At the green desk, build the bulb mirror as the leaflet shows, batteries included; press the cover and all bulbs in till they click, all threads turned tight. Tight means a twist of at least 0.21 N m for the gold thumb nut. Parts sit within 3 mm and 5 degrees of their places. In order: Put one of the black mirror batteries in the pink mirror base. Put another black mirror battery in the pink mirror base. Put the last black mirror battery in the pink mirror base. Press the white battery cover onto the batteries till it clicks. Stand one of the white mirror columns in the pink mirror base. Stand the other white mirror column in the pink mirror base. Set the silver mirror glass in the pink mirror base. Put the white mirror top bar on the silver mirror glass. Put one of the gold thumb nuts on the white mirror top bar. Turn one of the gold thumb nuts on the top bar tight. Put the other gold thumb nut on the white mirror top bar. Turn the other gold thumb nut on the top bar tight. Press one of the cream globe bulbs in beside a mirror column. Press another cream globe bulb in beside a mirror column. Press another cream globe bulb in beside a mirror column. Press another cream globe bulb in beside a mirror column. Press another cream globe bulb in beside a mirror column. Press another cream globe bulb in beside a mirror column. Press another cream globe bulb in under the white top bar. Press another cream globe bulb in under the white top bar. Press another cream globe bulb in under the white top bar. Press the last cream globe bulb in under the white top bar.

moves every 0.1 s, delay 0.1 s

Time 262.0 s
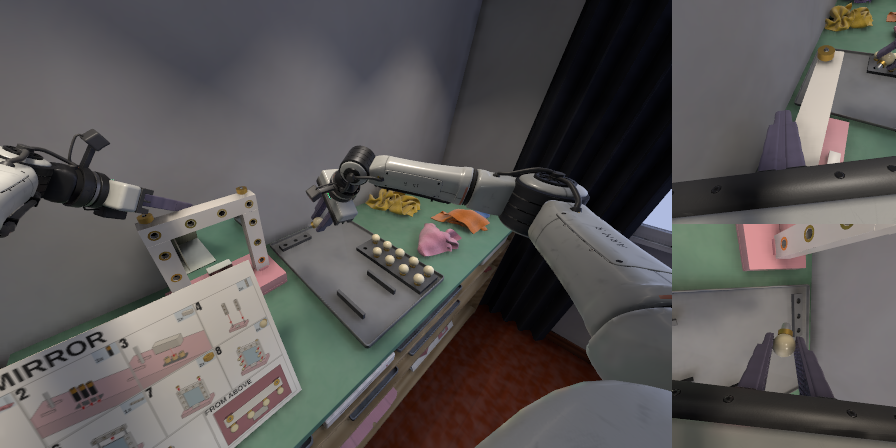C533 R482593392458581541465444575030e576544330 L408571376529561574593500463000e433525266 E470533

R466498481485499512500
R467500481484500511500
R469502481483500509500
R470502480483500508500
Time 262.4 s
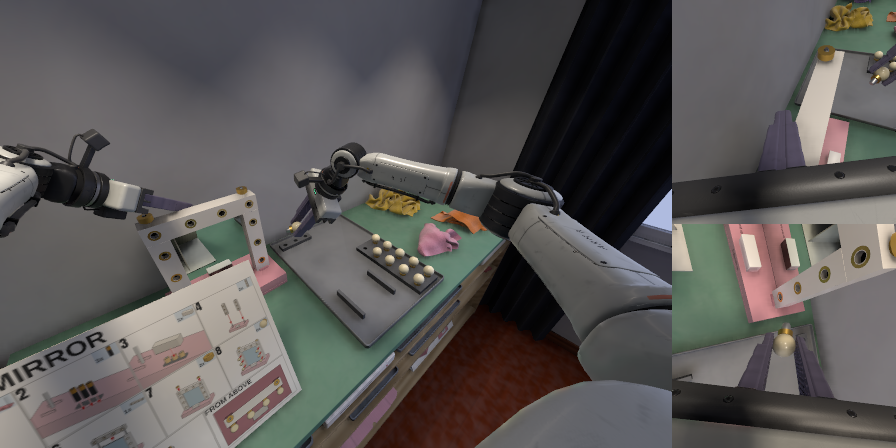C533 R468593384445581521472459587030e569546331 L408571376529561574593500463000e433525266 E470533

R471503480482501506500
R472505480482502505500
R473506480482503505500
R474506481482504504500
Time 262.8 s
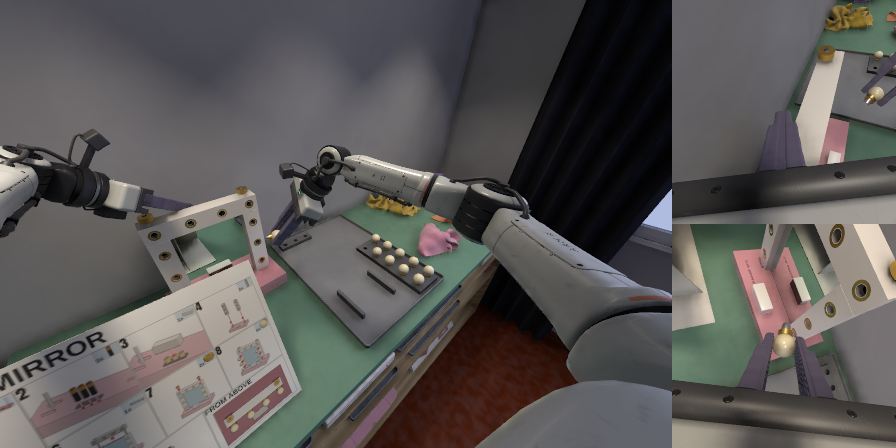C533 R456595374439579500477482596030e559549332 L408571376529561574593500463000e433525266 E470533

R475507481482504503500
R475507481482505502500
R477508481482506502500
R477508482482506502500
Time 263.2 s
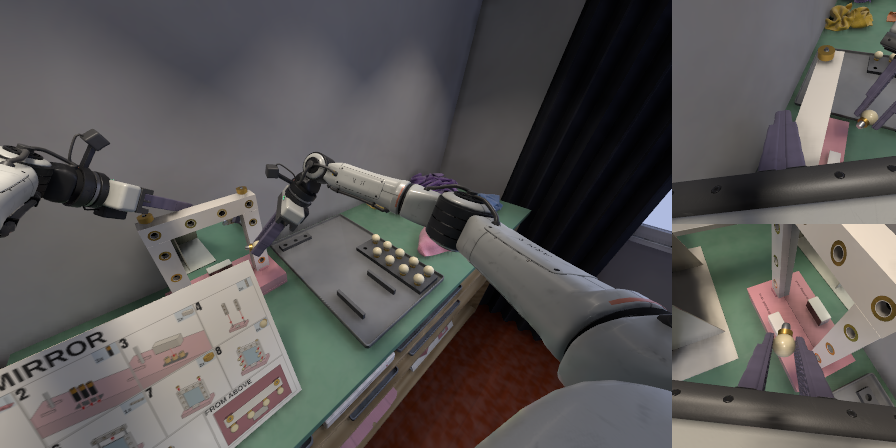C533 R444598365435574482486512598030e548553331 L408571376529561574593500463000e433525266 E470533

R478509482483507502500
R478510483483508501500
R479509484483509501500
R479510484483509501500
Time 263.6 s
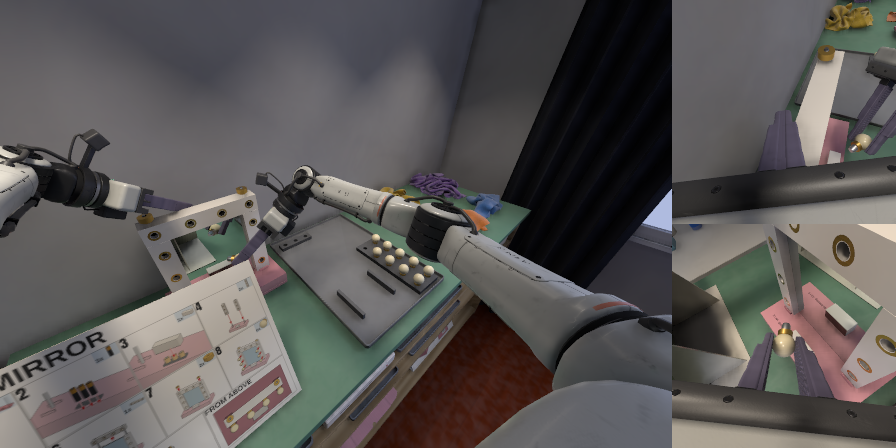C533 R435602357431566471497537593030e540557329 L408571376529561574593500463000e433525266 E470533

R480511485484510502500
R480511486484510502500
R481511487484511502500
R481511487485511502500
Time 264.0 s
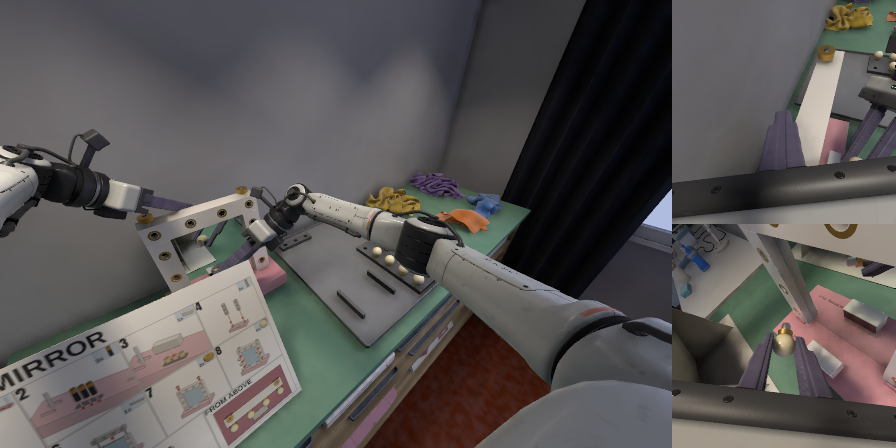C533 R428606351426558467508557582030e537563327 L408571376529561574593500463000e433525266 E470533

R482512488485512502500
R482512489485512503500
R482513490486513503500
R483513491487513503500
